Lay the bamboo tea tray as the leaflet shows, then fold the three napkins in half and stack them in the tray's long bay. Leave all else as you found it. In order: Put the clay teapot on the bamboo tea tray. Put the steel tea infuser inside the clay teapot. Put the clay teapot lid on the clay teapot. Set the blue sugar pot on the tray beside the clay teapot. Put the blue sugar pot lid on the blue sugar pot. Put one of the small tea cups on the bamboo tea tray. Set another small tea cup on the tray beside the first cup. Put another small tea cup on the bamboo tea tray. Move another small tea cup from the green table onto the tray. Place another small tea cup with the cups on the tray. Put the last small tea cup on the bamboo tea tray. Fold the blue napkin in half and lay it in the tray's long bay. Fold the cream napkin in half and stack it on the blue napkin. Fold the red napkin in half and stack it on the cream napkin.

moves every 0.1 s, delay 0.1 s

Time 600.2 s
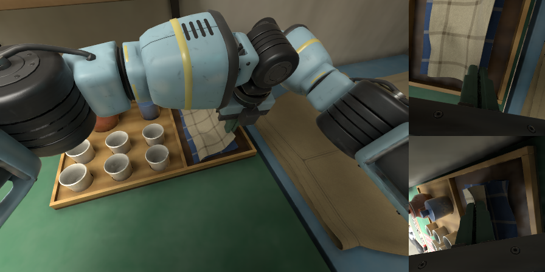C549 R503589376428570500568570521002e562553302 L516589332484597520595510529002e455535291 E495549

R505510501 L505510501499500500500
R504511501 L504510501
R502511501 L503511501499500500500
R502511501 L502511501499500500500
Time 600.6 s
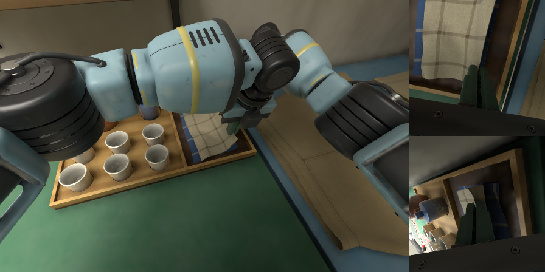C549 R504592377428569500568570521002e562554302 L517593332484597519595510529002e456537290 E495549

R501510501 L501510500499500499500
R501508500 L501508500499500499500
R500504500 L500505500
hold
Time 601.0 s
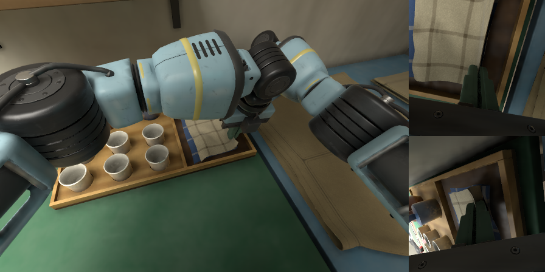C549 R505597377428569500568570521002e560555301 L518597332485597517595510529002e457540290 E495549

hold
hold
R500500500500500500510 L500500500500500500505
R500499500 L500499500500500500512e500496500
